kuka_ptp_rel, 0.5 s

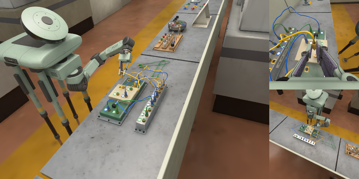R joints -107 84 60 110 30 96 62, 497 171 189, 15 -82 -55, -99 -14 -6, 13. Torso joints 590. Base. Camera 1084 -712 893, -39 67 -63, 90 43 -9

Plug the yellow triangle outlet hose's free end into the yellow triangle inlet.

PTP_REL {A1 -1.90, A2 -3.81, A3 3.82, A4 1.83, A5 1.62, A6 -1.14, A7 1.09}
GRIP(0.0)
SET_torso({t1 1.0})
